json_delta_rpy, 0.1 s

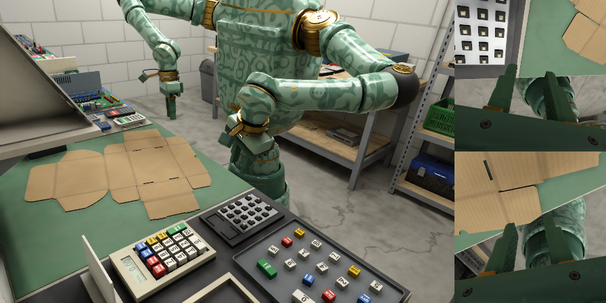R 343 -128 87, 3 13 -99, -30 -94 -13, 32. L 414 299 115, -11 -30 -95, -6 -95 31, 32. Base. Camera 889 765 504, -60 -65 -47, -75 66 5

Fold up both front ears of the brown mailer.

{"left": {"position": {"x": 6.5, "y": -21.1, "z": -2.1}, "rotation": {"roll": 1.6, "pitch": -0.9, "yaw": -2.4}}}
